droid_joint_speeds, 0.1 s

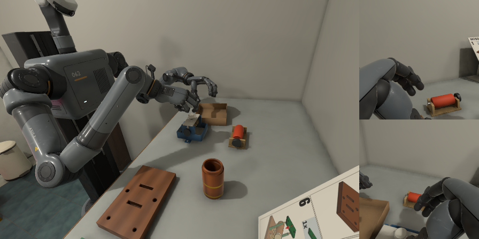R joints 32 27 -19 120 -153 83 -119, 540 15 944, 17 50 -85, 98 -13 12, 43, tips 17 17 124, 26 77 125, 6 77 124, -13 40 67. L joints 3 30 -6 129 41 -46 31, 579 159 933, 38 -63 -68, -87 0 -49, 50, tips 17 -13 124, 27 -80 125, 6 -80 124, -16 -80 121. Torso joints 555. Base. Camera 733 -526 1204, -34 81 -48, 94 33 -11

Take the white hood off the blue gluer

[0.34, 0.04, -0.29, -0.28, 0.12, 0.05, 0.10, 0.54, 0.000, 0.000, 0.000, 0.000, 0.000, 0.000, 0.000, 0.000, 0.000, 0.000, 0.000, 0.000, 0.00, 0.00, 0.00, 0.00, 0.00, 0.00, 0.00, 0.48, 0.000, 0.000, 0.000, 0.000, 0.000, 0.000, 0.000, 0.000, 0.000, 0.000, 0.000, 0.000, -0.002, 0.000, 0.000, 0.00]
